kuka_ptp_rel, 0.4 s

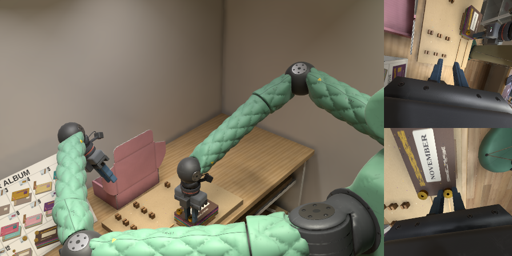R joints 101 -3 -117 95 -81 62 159, 631 266 903, 0 0 -100, -92 -40 0, 21. L joints 72 59 -66 79 -70 103 -46, 808 487 1048, -28 -45 -85, -86 -27 42, 26. Torso joints 715. Camera -368 818 1942, 75 -42 -51, -50 -87 -2

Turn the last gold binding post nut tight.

R: PTP_REL {A1 0.20, A2 -0.01, A3 -0.24, A4 0.16, A5 0.08, A6 -0.33, A7 4.88}
R: GRIP(31.6)
L: PTP_REL {A1 0.02, A2 0.02, A3 0.00, A4 0.16, A5 -0.01, A6 -0.03, A7 0.14}
